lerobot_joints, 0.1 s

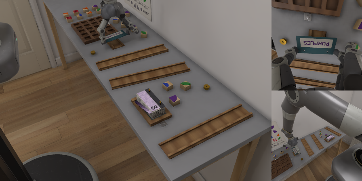R joints -37 54 -8 86 -5 46 5, 592 318 64, 2 -3 -100, 98 18 2, 118, tips 0 -74 176, 30 103 173, 0 67 178, -30 104 173. Torso joints 886. Camera 297 -844 723, 23 72 -66, 93 -36 -7
{"j1.pos": -37.3, "j2.pos": 54.2, "j3.pos": -7.9, "j4.pos": 86.4, "j5.pos": -5.2, "j6.pos": 46.1, "j7.pos": 4.8, "grip.pos": 77, "thumb_x.pos": 0.0, "thumb_y.pos": -74.2, "thumb_z.pos": 176.1, "index_x.pos": 30.3, "index_y.pos": 103.4, "index_z.pos": 173.1, "middle_x.pos": 0.0, "middle_y.pos": 66.9, "middle_z.pos": 178.4, "ring_x.pos": -30.3, "ring_y.pos": 104.3, "ring_z.pos": 172.6, "t1.pos": 885.6}

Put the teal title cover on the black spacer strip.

{"j1.pos": -33.6, "j2.pos": 49.2, "j3.pos": -6.1, "j4.pos": 90.6, "j5.pos": -8.0, "j6.pos": 46.7, "j7.pos": -3.8, "grip.pos": 67, "thumb_x.pos": 0.0, "thumb_y.pos": -58.1, "thumb_z.pos": 178.2, "index_x.pos": 30.3, "index_y.pos": 108.4, "index_z.pos": 169.2, "middle_x.pos": 0.0, "middle_y.pos": 42.4, "middle_z.pos": 178.4, "ring_x.pos": -30.3, "ring_y.pos": 108.2, "ring_z.pos": 169.9, "t1.pos": 885.5}
